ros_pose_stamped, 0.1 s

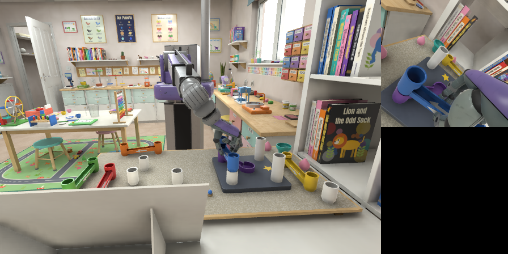R 601 324 118, 0 1 -100, -28 96 1, 20, tips 16 29 122, 24 64 123, 6 64 123, -8 29 64, -17 31 56. Base. Camera 1247 318 415, -94 -18 -30, -18 98 -2
pose: {position: {x: 0.6006, y: 0.3237, z: 0.1181}, orientation: {x: 0.140, y: -0.990, z: -0.003, w: 0.001}}
gripper: {position: 0.0201}
thumb: {thumb_x: 0.0156, thumb_y: 0.0290, thumb_z: 0.1218}
index: {index_x: 0.0236, index_y: 0.0641, index_z: 0.1230}
middle: {middle_x: 0.0061, middle_y: 0.0641, middle_z: 0.1227}
ring: {ring_x: -0.0081, ring_y: 0.0287, ring_z: 0.0637}
little: {little_x: -0.0174, little_y: 0.0310, little_z: 0.0564}
base: {forward: 0.0000, left: 0.0000, turn_left: 0.000}

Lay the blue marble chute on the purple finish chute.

pose: {position: {x: 0.6004, y: 0.3241, z: 0.1120}, orientation: {x: 0.140, y: -0.990, z: -0.003, w: 0.001}}
gripper: {position: 0.0049}
thumb: {thumb_x: 0.0176, thumb_y: 0.0480, thumb_z: 0.1148}
index: {index_x: 0.0226, index_y: 0.0541, index_z: 0.1210}
middle: {middle_x: 0.0060, middle_y: 0.0550, middle_z: 0.1197}
ring: {ring_x: -0.0086, ring_y: 0.0290, ring_z: 0.0625}
little: {little_x: -0.0168, little_y: 0.0310, little_z: 0.0570}
base: {forward: -0.0001, left: 0.0002, turn_left: 0.000}
